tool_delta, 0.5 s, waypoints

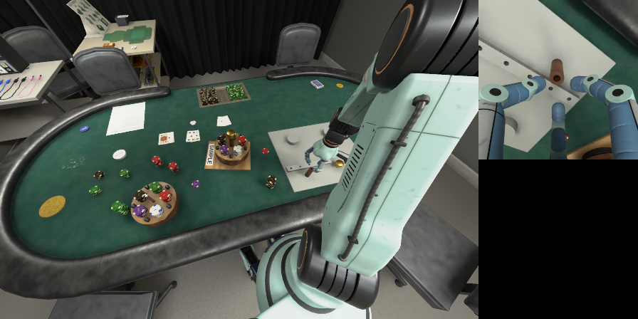R 339 604 387, 0 100 -1, -95 0 -30, 35, tips 0 -26 147, 22 13 147, -22 13 147. Base. Camera 1477, 0 83 56, 100 0 0

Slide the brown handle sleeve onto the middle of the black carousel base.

R500497546500500500501t500500500i500501500m500500500 B500500500
